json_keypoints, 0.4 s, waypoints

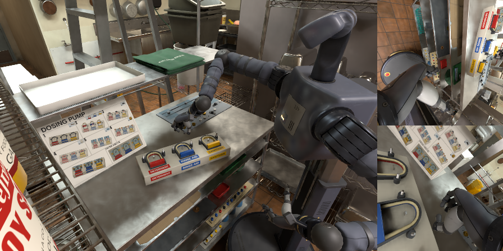R 523 -260 102, 2 -2 -100, 89 -45 3, 11, tips 17 29 106, 18 65 108, 6 43 75, -10 40 66, -21 39 59. L 193 176 102, -14 -99 -5, -51 3 86, 96, tips 15 12 123, 21 -106 124, 4 -106 125, -13 -107 122, -28 -104 102. Base. Camera 531 671 771, -4 -83 -56, -100 6 -1
{"right": {"points": [521.1, -256.9, 221.6, 509.7, -253.0, 101.2, 537.0, -266.6, 102.1], "thumb": [17.4, 28.6, 106.4], "index": [17.8, 65.0, 107.8], "middle": [6.3, 43.1, 74.9], "ring": [-10.0, 40.3, 65.9], "little": [-21.1, 39.2, 59.3]}, "left": {"points": [209.7, 294.3, 107.7, 163.8, 177.1, 151.5, 223.2, 174.0, 51.9], "thumb": [15.1, 12.0, 123.1], "index": [21.1, -105.7, 124.2], "middle": [4.0, -106.2, 125.3], "ring": [-12.5, -106.9, 121.5], "little": [-28.1, -104.4, 102.2]}, "base": [0.0, 0.0, 0.000]}

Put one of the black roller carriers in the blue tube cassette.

{"right": {"points": [476.8, -331.0, 208.0, 464.4, -330.4, 87.8, 493.3, -335.3, 88.4], "thumb": [17.8, 29.0, 106.1], "index": [17.8, 64.0, 107.8], "middle": [6.3, 43.1, 73.9], "ring": [-10.0, 40.3, 66.9], "little": [-21.6, 39.2, 59.6]}, "left": {"points": [209.5, 294.3, 107.6, 163.7, 177.1, 151.3, 223.1, 174.1, 51.7]}}
